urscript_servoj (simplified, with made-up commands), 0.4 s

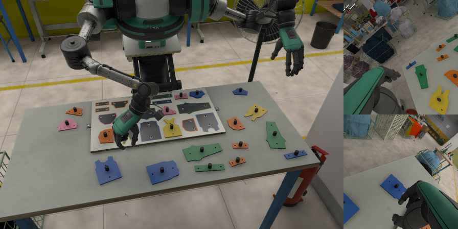R joints 87 24 -86 75 47 -103 118, 612 -171 57, 0 0 -100, 36 -93 0, 12, tips 15 28 125, 15 67 125, 6 44 74, -10 40 66, -21 39 59. L joints 13 65 28 114 65 -91 15, 466 448 227, 0 -1 -100, -100 -8 1, 96, tips 15 12 123, 21 -106 124, 4 -106 125, -12 -107 122, -28 -104 102. Torso joints 198. Base. Camera 1261 -135 783, -72 14 -68, 19 98 0
right: servoj([1.5220, 0.4266, -1.5067, 1.3177, 0.8125, -1.8057, 2.0518])
right: rq_move(222)
right: set_thumb([0.015, 0.028, 0.125])
right: set_index([0.015, 0.067, 0.125])
right: set_middle([0.006, 0.044, 0.074])
right: set_ring([-0.010, 0.040, 0.066])
right: set_little([-0.021, 0.039, 0.059])
left: servoj([0.2190, 1.1288, 0.4834, 1.9923, 1.1355, -1.5811, 0.2588])
left: rq_move(0)
left: set_thumb([0.015, 0.012, 0.123])
left: set_index([0.021, -0.106, 0.124])
left: set_middle([0.004, -0.106, 0.125])
left: set_ring([-0.012, -0.107, 0.122])
left: set_little([-0.028, -0.104, 0.102])
set_torso([0.198])
set_base([0.000, 0.000, 0.0000])

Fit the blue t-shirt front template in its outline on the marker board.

right: servoj([1.5241, 0.3867, -1.4950, 0.9673, 0.8052, -1.7011, 1.9700])
right: rq_move(223)
right: set_thumb([0.015, 0.027, 0.125])
right: set_index([0.015, 0.066, 0.126])
left: servoj([0.2183, 1.1282, 0.4835, 1.9916, 1.1351, -1.5806, 0.2578])
set_base([0.000, 0.000, -0.0002])
